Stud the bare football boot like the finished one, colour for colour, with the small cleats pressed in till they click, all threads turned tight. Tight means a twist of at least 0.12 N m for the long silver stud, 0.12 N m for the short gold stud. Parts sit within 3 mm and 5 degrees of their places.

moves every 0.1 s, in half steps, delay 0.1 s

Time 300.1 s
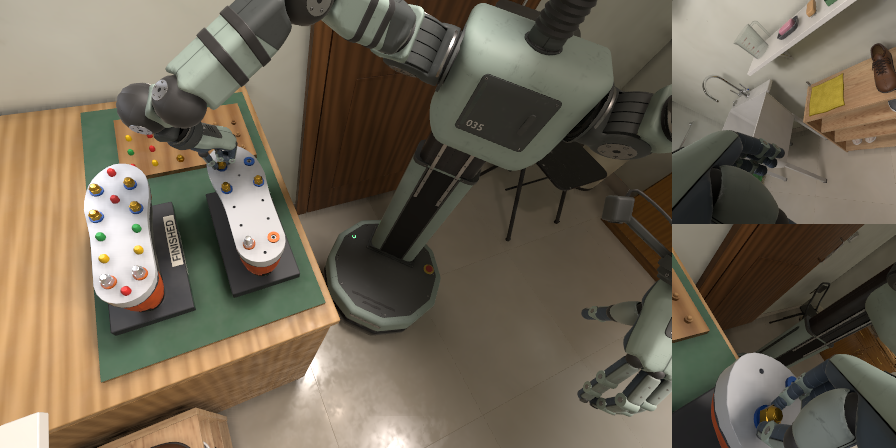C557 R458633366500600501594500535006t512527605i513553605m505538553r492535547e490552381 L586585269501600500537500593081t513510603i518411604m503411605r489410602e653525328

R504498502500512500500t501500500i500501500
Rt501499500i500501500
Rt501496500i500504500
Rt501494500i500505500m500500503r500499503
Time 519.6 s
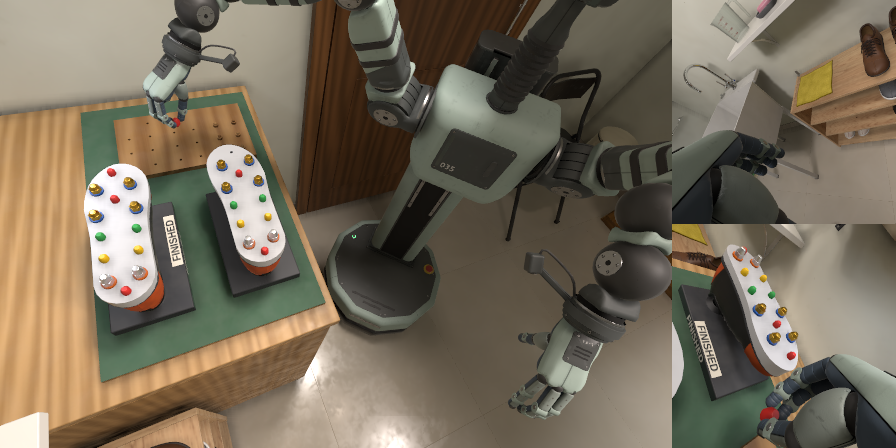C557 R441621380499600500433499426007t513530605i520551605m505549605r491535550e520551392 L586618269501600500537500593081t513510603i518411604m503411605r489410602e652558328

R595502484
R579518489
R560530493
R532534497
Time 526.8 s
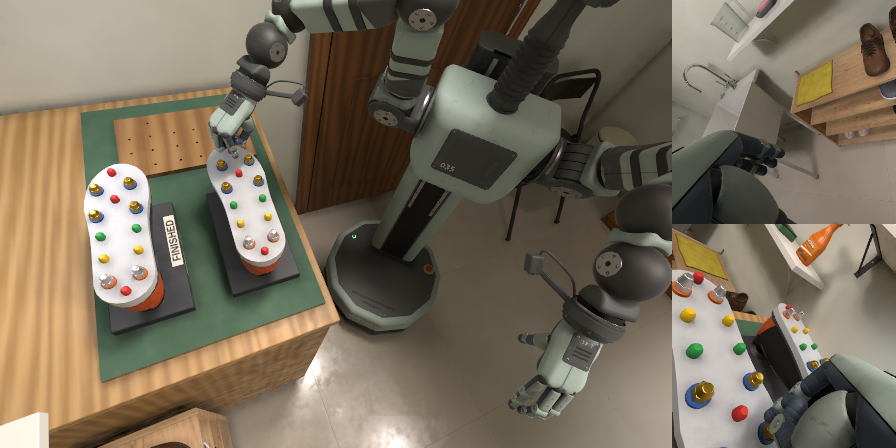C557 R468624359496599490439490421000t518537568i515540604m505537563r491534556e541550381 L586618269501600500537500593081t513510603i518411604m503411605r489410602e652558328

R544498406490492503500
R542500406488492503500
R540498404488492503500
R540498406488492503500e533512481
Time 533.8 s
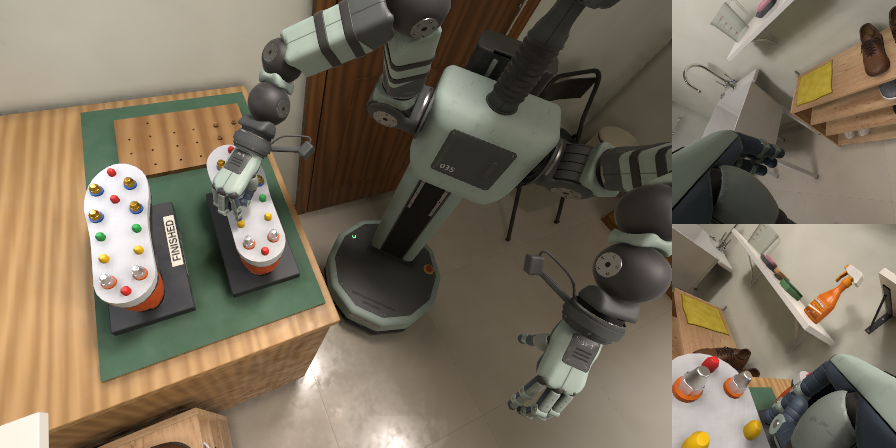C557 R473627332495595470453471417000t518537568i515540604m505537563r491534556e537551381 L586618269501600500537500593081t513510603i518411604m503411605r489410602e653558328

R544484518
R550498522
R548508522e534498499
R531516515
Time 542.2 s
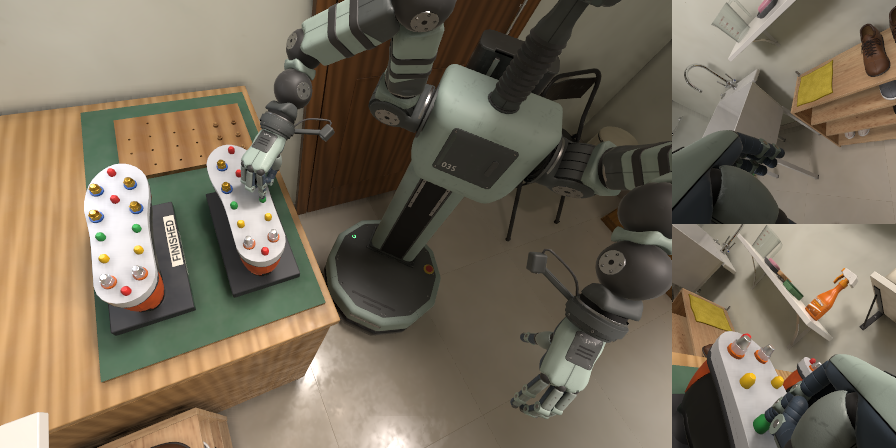C557 R481632348494594468453469417000t518537568i514541605m505537563r491534556e536550382 L587617269500600500537500593081t513510603i518411604m503411605r489410602e652558327

hold
hold
hold
R500540500
R500544500
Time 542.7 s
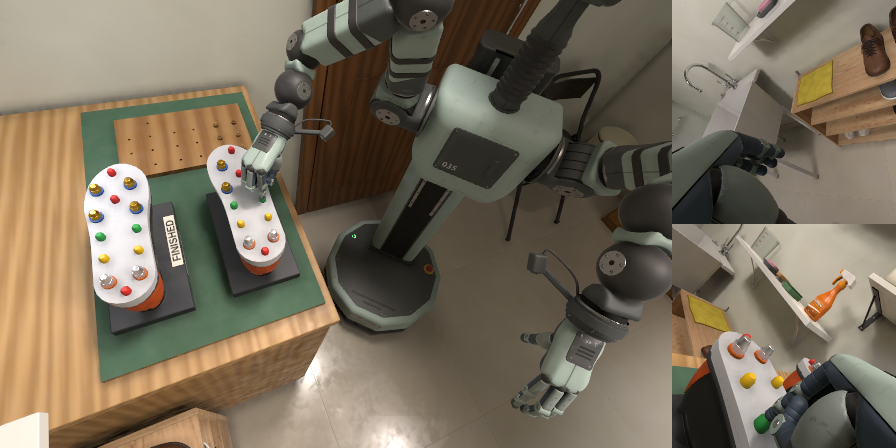C557 R481632348493594467453468418000t518537568i514540605m505537563r491534556e535550382 L587618269500600500537500593081t513510603i518411604m503411605r489410602e652558327

R500544502
R500542502
R498530500
R498514500
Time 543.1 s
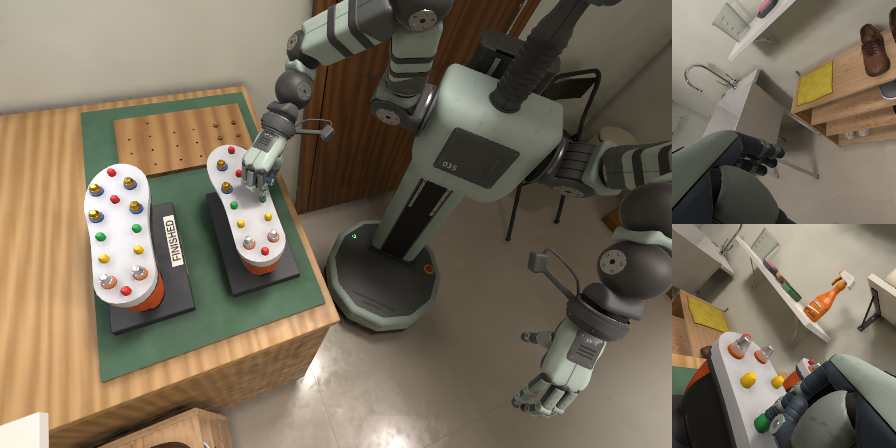C557 R481632348494595468453469417000t518537568i514541605m505537563r491534556e535550382 L587618269500600500537500593081t513510603i518411604m503411605r489410602e652558327

R498498500
R500486502i500499500
R500476504
R501470508
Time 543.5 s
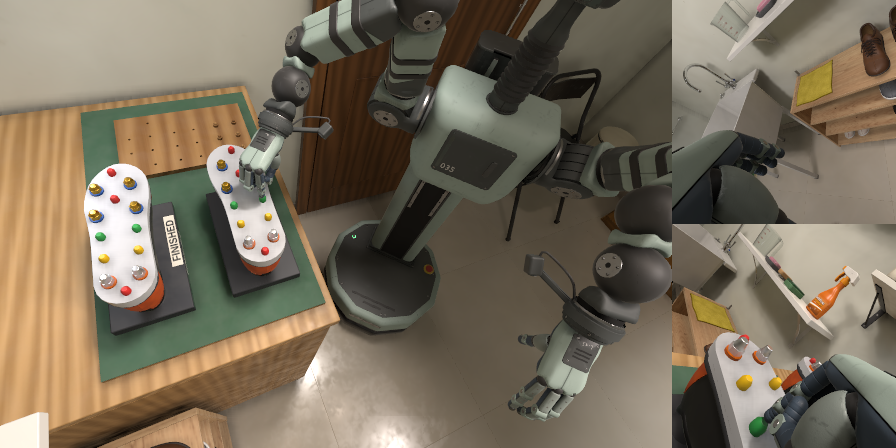C557 R481628348495595470453471417000t518537568i515540604m505537563r491534556e539549383 L586618269501600500537500593081t513510603i518411604m503411605r489410602e652558328

R492474519e501496508
R476480530
R457490544
R446498555
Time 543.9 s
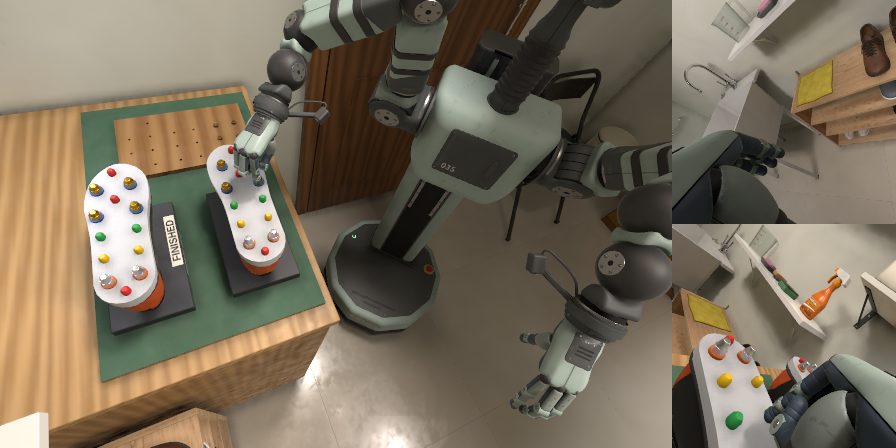C557 R475625353495595470453471417000t518537568i515540604m505537563r491534556e536548388 L586618269500600500537500593081t513510603i518411604m503411605r489410602e653558328

R454506552
R467512539
R484516519
R497516506
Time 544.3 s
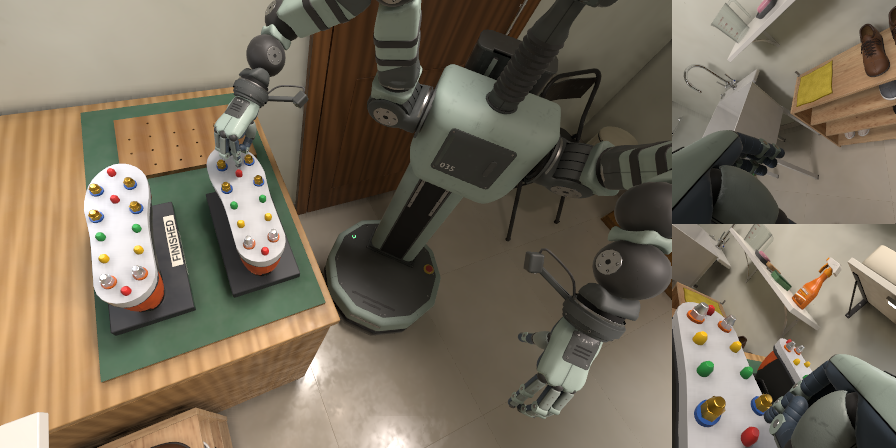C557 R467627362496595469453471417000t518537568i515540604m505537563r491534556e526549394 L586617269501600500537500593081t513510603i518411604m503411605r489410602e652558328

R502510502
hold
hold
hold
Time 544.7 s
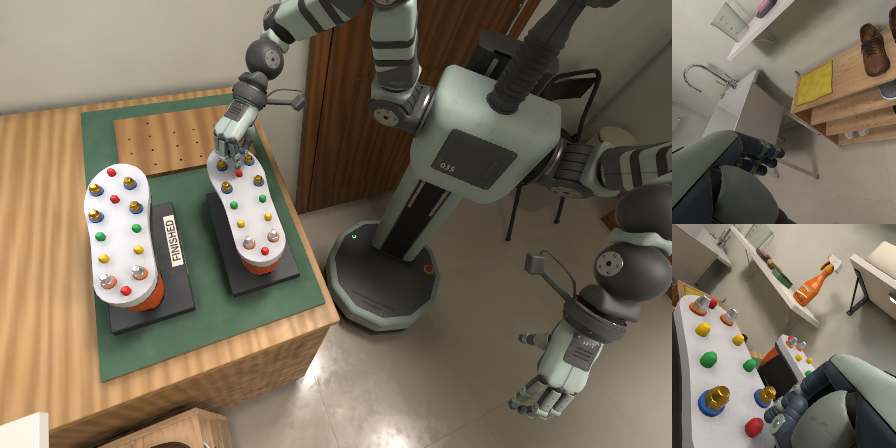C557 R467629362495595470453471417000t518537568i515540604m505537563r491534556e525549394 L586618269501600500537500593081t513510603i518411604m503411605r489410602e652558328

R504506500
R504512500
R502516500
R502516502
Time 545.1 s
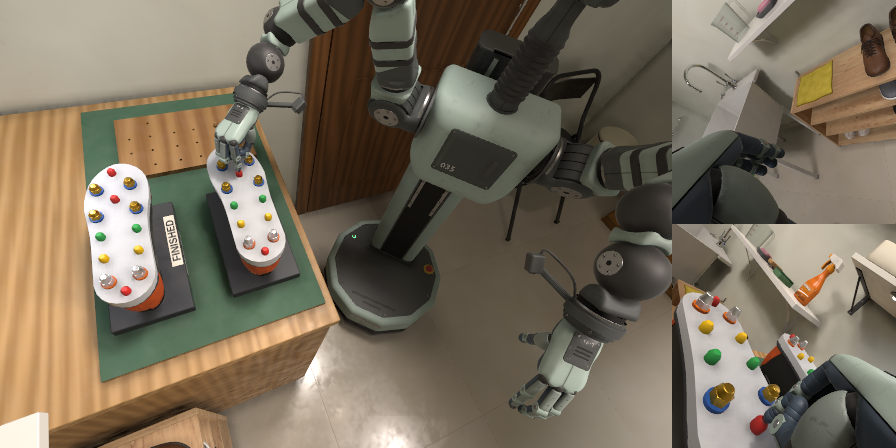C557 R467631362495595470453471417000t518537568i514540605m505537563r491534556e523550394 L586618269501600500537500593081t513510603i518411604m503411605r489410602e652558328

R502520502
R502526502
R500530502
R500534502
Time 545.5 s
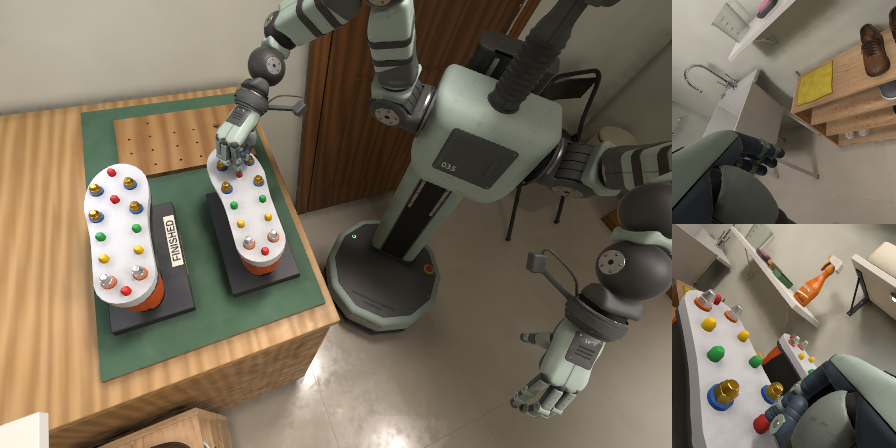C557 R468632362494595468453469417000t518537568i514541605m505537563r491534556e522550394 L586617269500600500537500593081t513510603i518411604m503411605r489410602e652558327

hold
R500534500
hold
Ri500498499
R500536502
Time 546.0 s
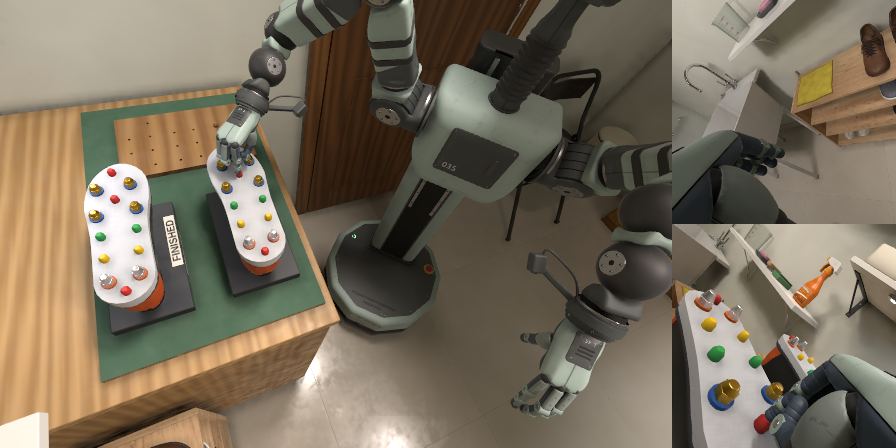C557 R468632362493594468453469417000t518537568i514541605m505537563r491534556e522550394 L587618269500600500537500593081t513510603i518411604m503411605r489410602e652558327

R500540502
R500544502
Ri501497499
R498540500
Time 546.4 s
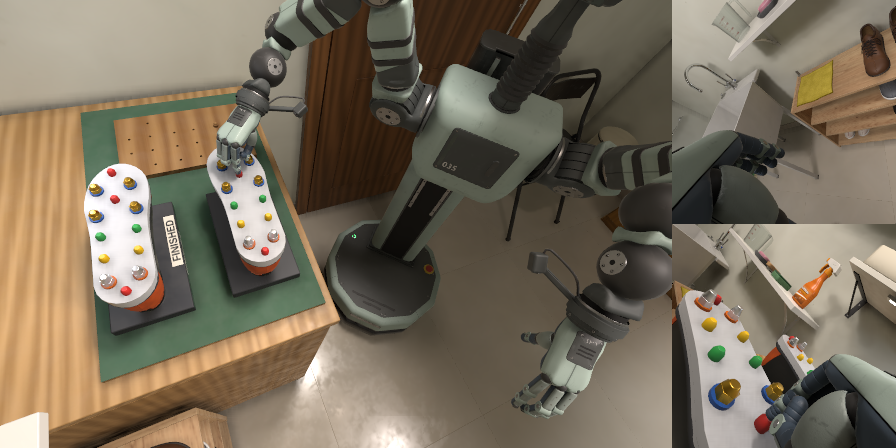C557 R468632362493594467453468418000t518537568i514543605m505537563r491534556e521550395 L587617269500600500537500593081t513510603i518411604m503411605r489410602e652558327

R498528500i501496499
R500512500i501495499
R500498500e509498489
R500484502i500495498e513496491
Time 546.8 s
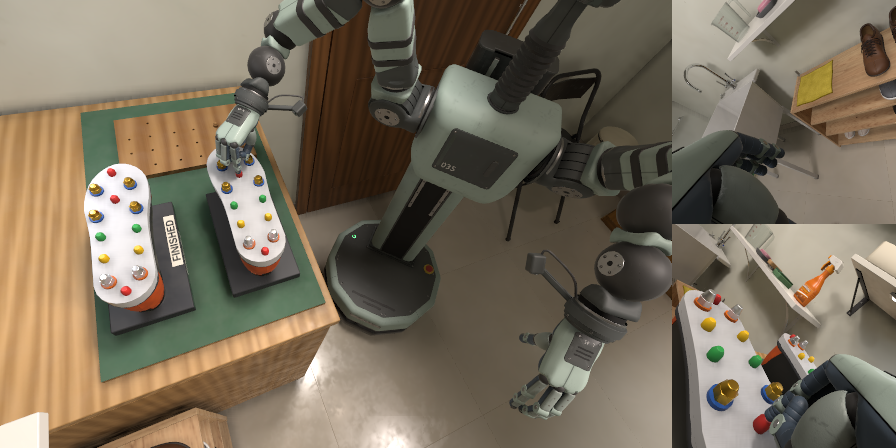C557 R467631361495595470453471417000t518537568i515538604m505537563r491534556e523550394 L586618269501600500537499593081t513510603i518411604m503411605r489410602e652558327

R502476504i500498499
R505472508
R500476518i499504501
R491480531
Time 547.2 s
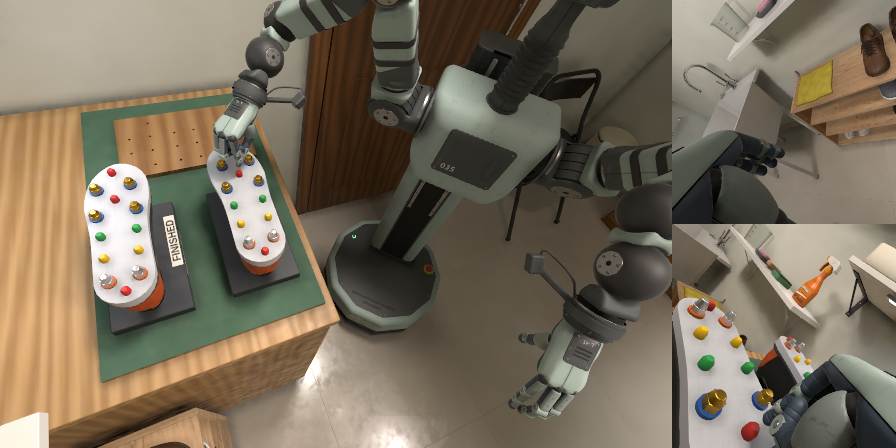C557 R467626363495595470453471417000t518536568i515537603m505537563r491534556e526548395 L586617269501600500537500593081t513510603i518411604m503411605r489410602e653558328

R480488548
R475498560i499504501
R478506554
R485514539i500501501
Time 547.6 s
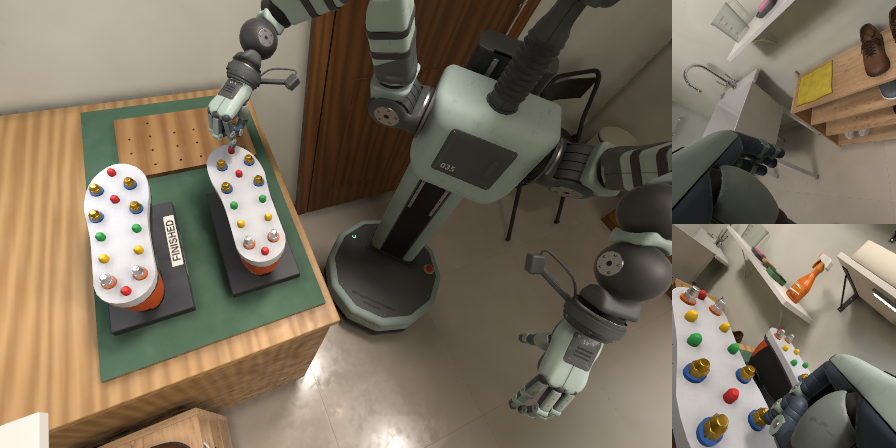C557 R462626374495595470453471417000t518536568i515538604m505537563r491534556e521548403 L586617269501600500537500593081t513510603i518411604m503411605r489410602e652558328

R494516521
R501516508i500501500
Ri500501501
hold
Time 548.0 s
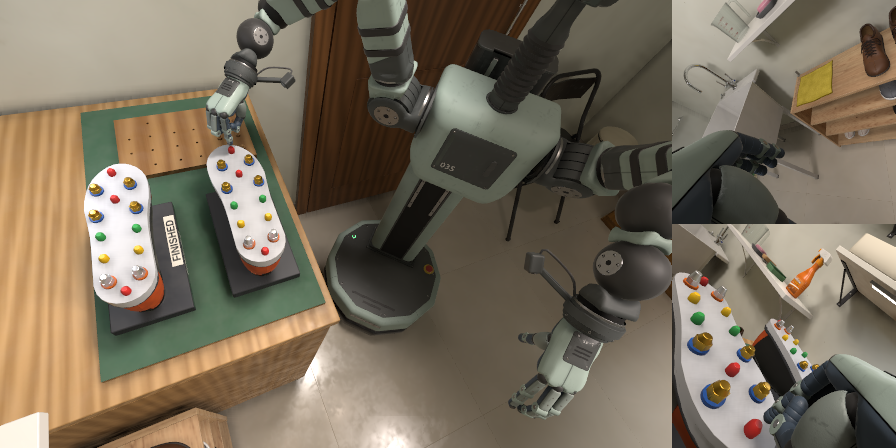C557 R461629377495595470453471417000t518537568i515539604m505537563r491534556e518550405 L586618269501600500537500593081t513510603i518411604m503411605r489410602e652558327

hold
R502506502
R502512500
R502516500
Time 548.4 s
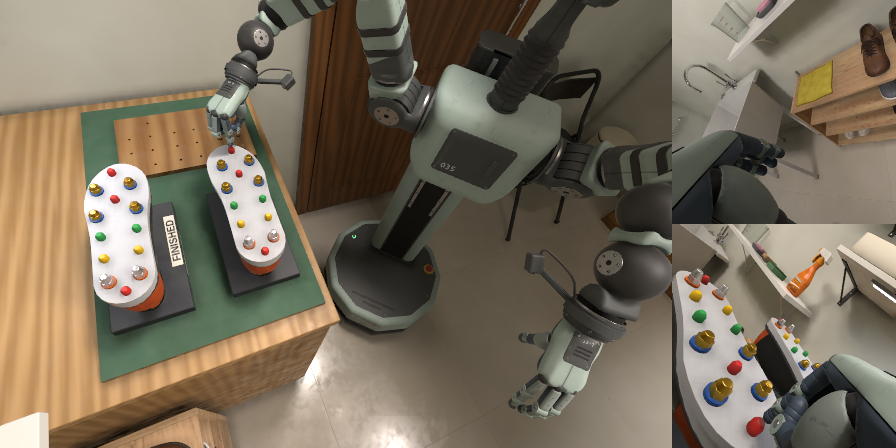C557 R461631377495595470453471417000t518537568i515539604m505537563r491534556e517550405 L586618269501600500537500593081t513510603i518411604m503411605r489410602e652558328

R504516502
R504518502
R502524502i499502501
R502530502
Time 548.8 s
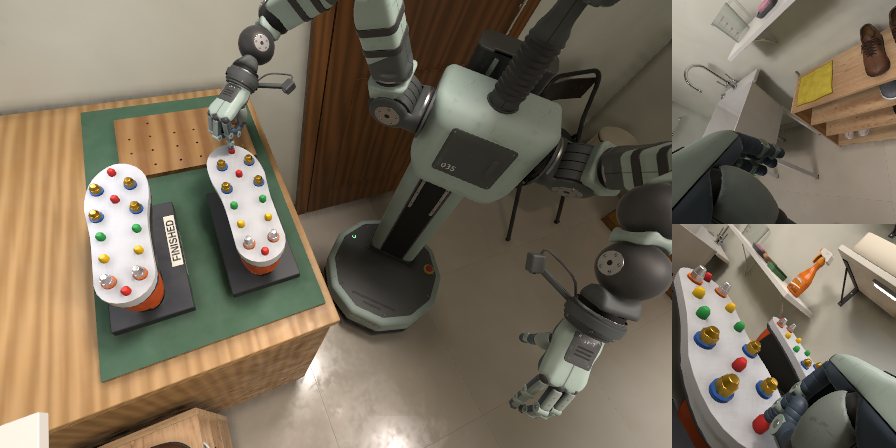C557 R461631377494595469453470417000t518537568i515540605m505537563r491534556e516551405 L586618269500600500537500593081t513510603i518411604m503411605r489410602e652558327

R500534502
R500534502
Ri500499500
R498534500
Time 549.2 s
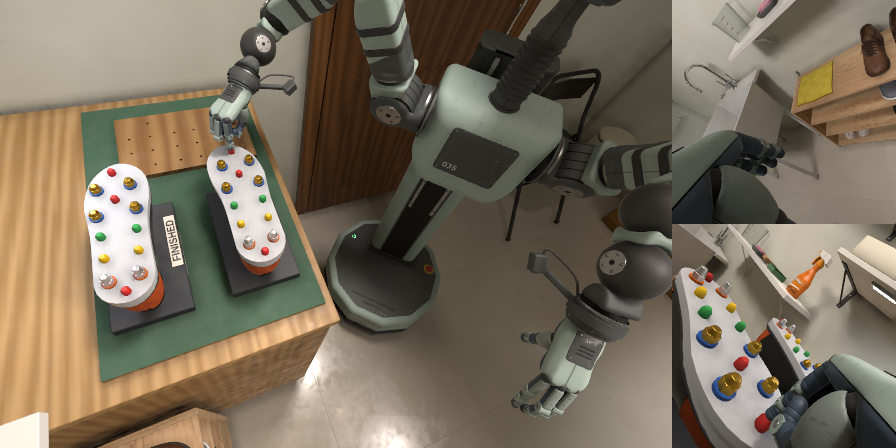C557 R461632377493595468453469417000t518537568i514542605m505537563r491534556e515551406 L587618269500600500537500593081t513510603i518411604m503411605r489410602e652558327

hold
R498536500i500498499
R498540500
R500544502
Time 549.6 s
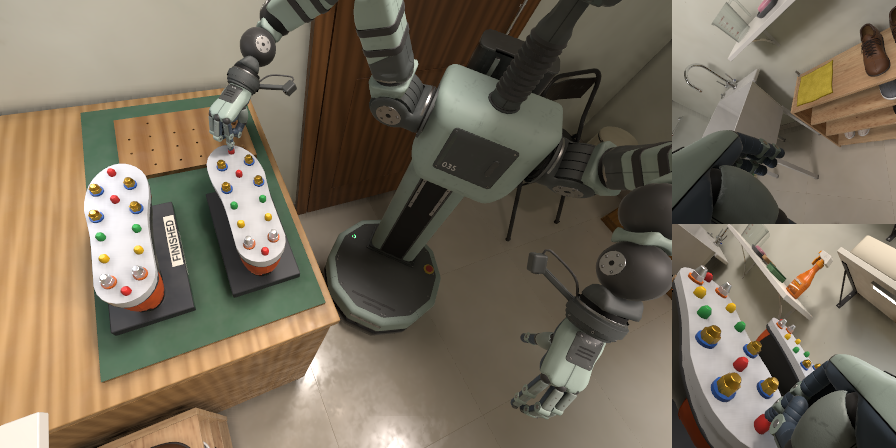C557 R461632377493594468453469417000t518537568i515540604m505537563r491534556e515551406 L587618269500600500537500593081t513510603i518411604m503411605r489410602e652558327

Ri500501500
R500540502
R498528502
R498512502
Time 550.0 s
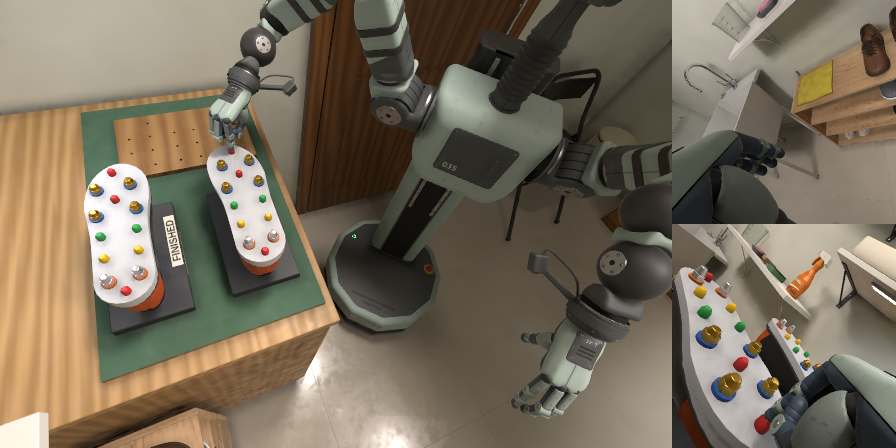C557 R461632377494595468453469417000t518537568i514540604m505537563r491534556e515551406 L587618269500600500537500593081t513510603i518411604m503411605r489410602e652558327

R500498502
R500484502
R502474504
R504470504i500501501
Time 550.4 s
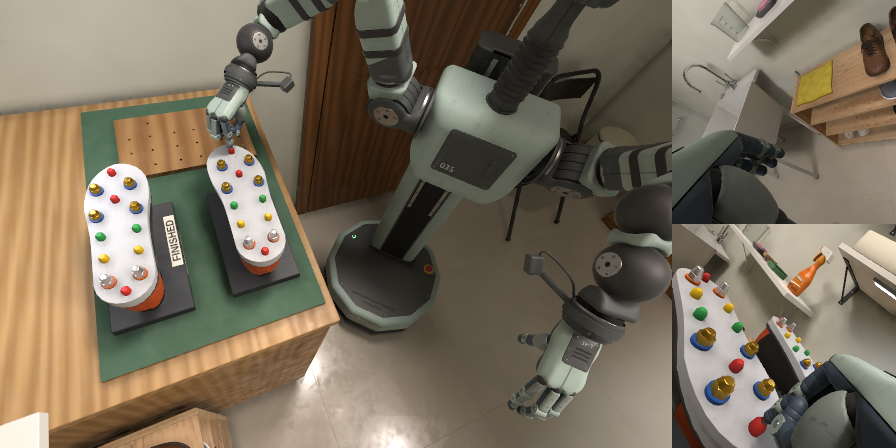C557 R461629377496595470453471417000t518537568i515538604m505537563r491534556e518550405 L585618269501600500537500593081t513510603i518411604m503411605r489410602e652558328

R504476504
R504484502
R502492500
hold
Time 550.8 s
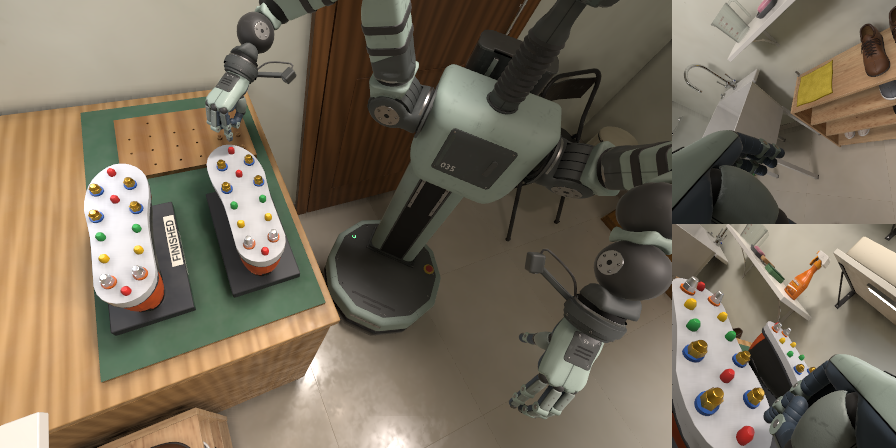C557 R461625377495595470453471417000t518537568i515540604m505537563r491534556e521549406 L586618269501600500537500593081t513510603i518411604m503411605r489410602e652558328

hold
R502498502
R502494502
R502480502
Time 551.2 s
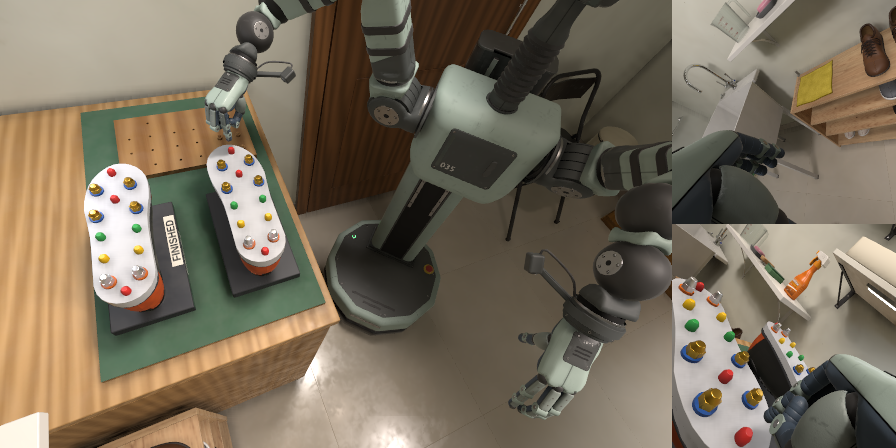C557 R461625377495595470453471417000t518537568i515540604m505537563r491534556e521548406 L586618269501600500537500593081t513510603i518411604m503411605r489410602e652558328

R500460502e518494495
R491440507
R477430512
R463434517
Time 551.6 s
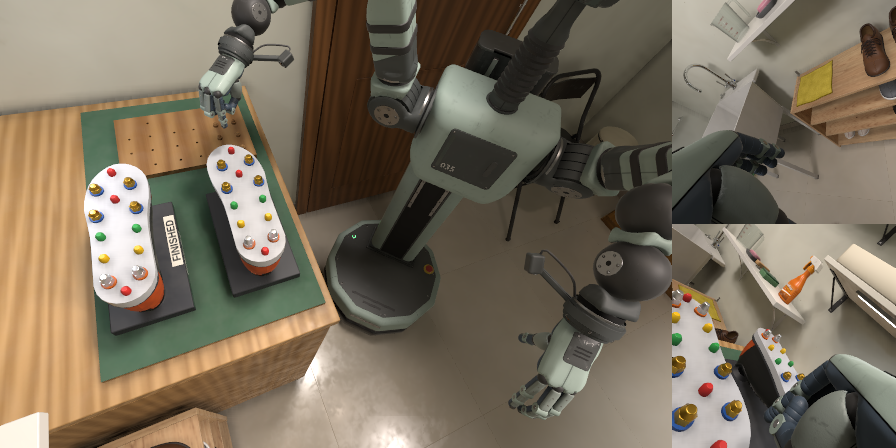C557 R458613378495595470453471417000t518537568i515540604m505537563r491534556e524547408 L586618269501600500537500593081t513510603i518411604m503411605r489410602e652558328

R453446520
R457462518
R471474512
R487486507
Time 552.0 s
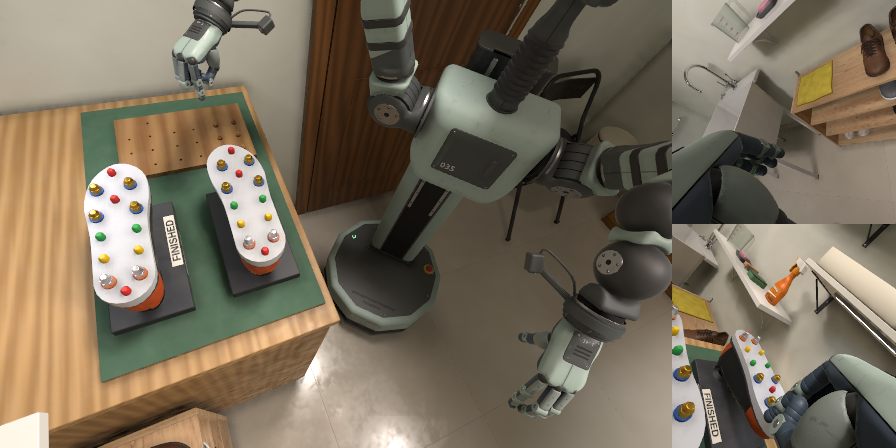C557 R449604381496595470453471417000t518537568i515540604m505537563r491534556e520549412 L585618269501600500537500593081t513510603i518411604m503411605r489410602e652558328

hold
hold
hold
Ri500501500
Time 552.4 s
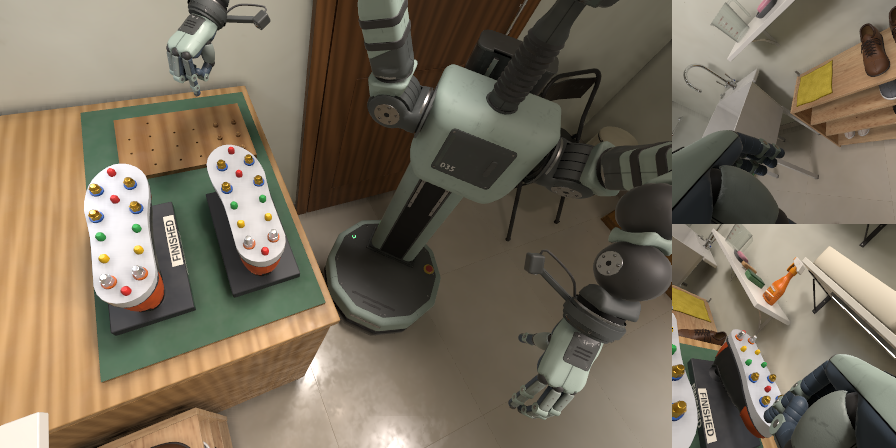C557 R449603381496595470453471417000t518537568i515540604m505537563r491534556e519549412 L586618269501600500537500593081t513510603i518411604m503411605r489410602e652558328

Rt500501506i499508502m500500503r500500501
Rt498493524i499524504m499504518r500499511
Rt496473536i501536503m499523537r499507531
Rt496457529i501539498m499544537r498537545
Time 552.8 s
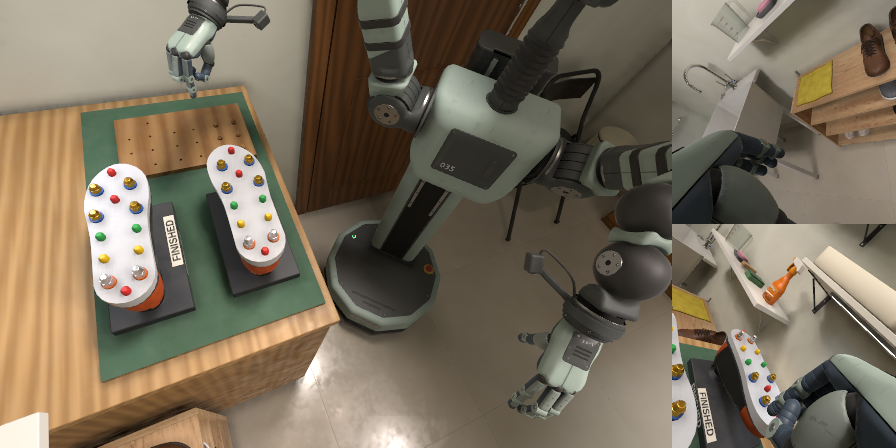C557 R448604381496595470453471417019t515525597i515567608m505546590r491534576e519549412 L586618269501600500537500593081t513510603i518411604m503411605r489410602e652558328

Rt497460514i501529495m500545524r498552536
Rt498473501i502516496r499546516
Ri503507498m499517501r500525501
Rt500495499i502502500r500512498
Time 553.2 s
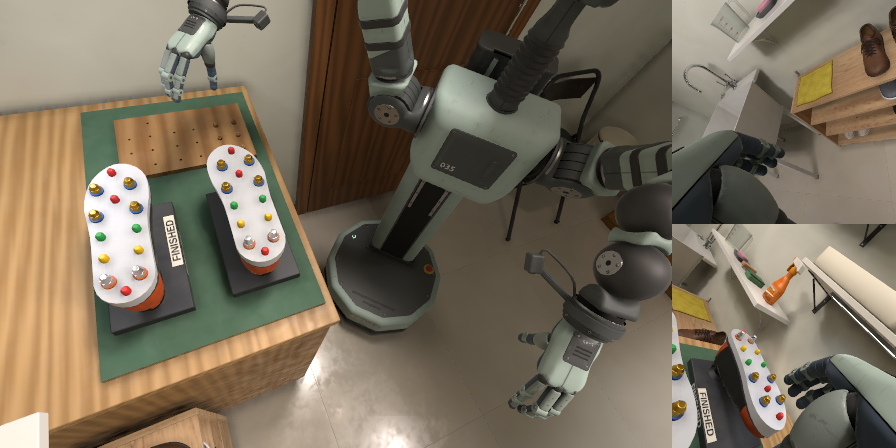C557 R448604381496595470453471417080t512491604i517589604m504585605r489583603e519549412 L586618269501600500537500593081t513510603i518411604m503411605r489410602e652558328

Rr500507499
Rm500502500
hold
hold
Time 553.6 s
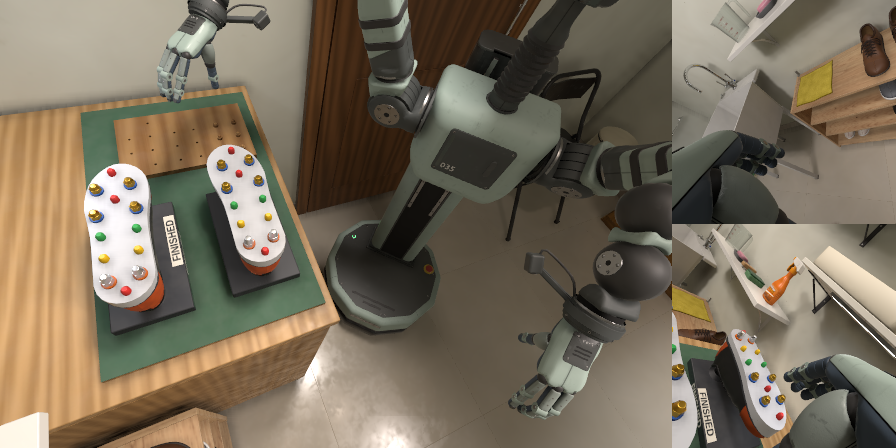C557 R448604381496595470453471417080t513489603i518589604m503590605r489590602e519549412 L586618269501600500537500593081t513510603i518411604m503411605r489410602e652558328

hold
hold
hold
hold
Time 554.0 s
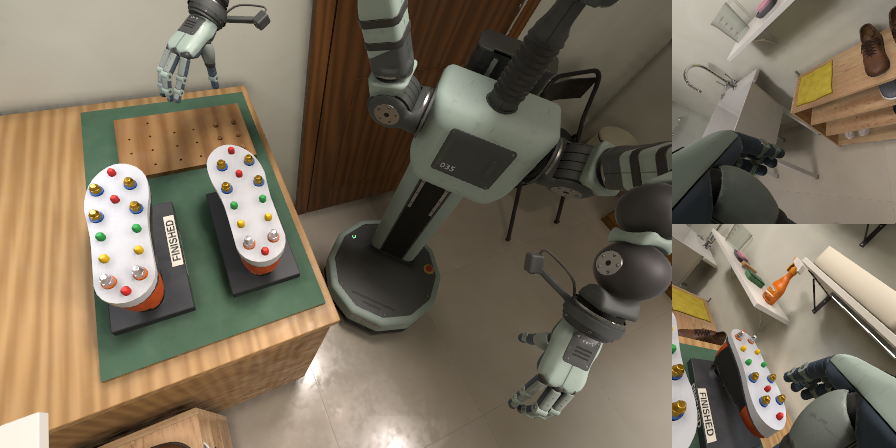C557 R448604381496595470453471417080t513489603i518589604m503590605r489590602e519549412 L586618269501600500537500593081t513510603i518411604m503411605r489410602e652558328

hold
hold
hold
hold
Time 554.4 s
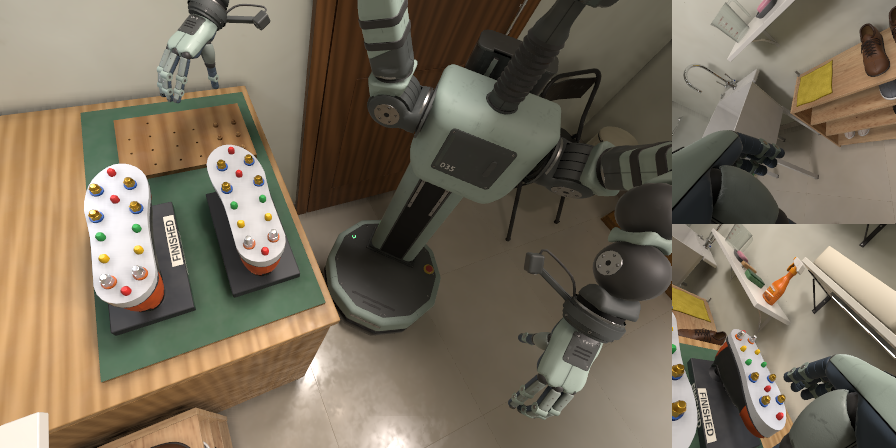C557 R448604381496595470453471417080t513489603i518589604m503590605r489590602e519549412 L586618269501600500537500593081t513510603i518411604m503411605r489410602e652558328

done
